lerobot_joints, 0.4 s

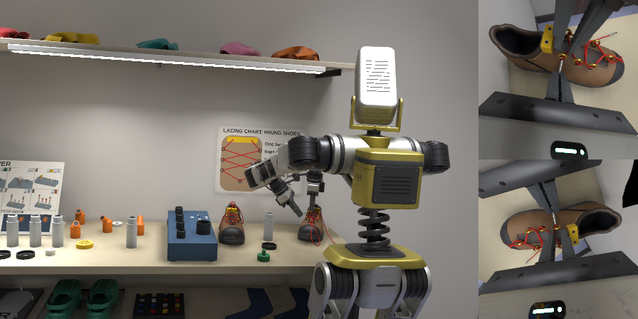R joints 69 3 -73 68 55 -94 -9, 524 8 122, 16 -6 -98, 91 -37 17, 13. L joints 63 19 -67 50 103 -74 -97, 548 54 86, -12 -64 -76, -91 37 -18, 2. Torso joints 454. Base. Camera -1270 656 554, 98 -17 -13, -17 -98 6
{"right_j1.pos": 69.0, "right_j2.pos": 3.2, "right_j3.pos": -72.8, "right_j4.pos": 67.7, "right_j5.pos": 54.7, "right_j6.pos": -94.1, "right_j7.pos": -8.9, "right_grip.pos": 12, "left_j1.pos": 63.4, "left_j2.pos": 19.0, "left_j3.pos": -67.2, "left_j4.pos": 49.7, "left_j5.pos": 103.1, "left_j6.pos": -74.1, "left_j7.pos": -96.9, "left_grip.pos": 2, "t1.pos": 453.8, "forward.pos": 0.0, "left.pos": 0.0, "turn_left.pos": 0.0}

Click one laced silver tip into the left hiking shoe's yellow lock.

{"right_j1.pos": 69.4, "right_j2.pos": 5.9, "right_j3.pos": -71.9, "right_j4.pos": 72.1, "right_j5.pos": 57.6, "right_j6.pos": -92.8, "right_j7.pos": -7.3, "right_grip.pos": 12, "left_j1.pos": 64.6, "left_j2.pos": 26.8, "left_j3.pos": -69.1, "left_j4.pos": 60.3, "left_j5.pos": 100.1, "left_j6.pos": -73.6, "left_j7.pos": -86.6, "left_grip.pos": 0, "t1.pos": 453.9, "forward.pos": -0.1, "left.pos": 0.0, "turn_left.pos": 0.0}
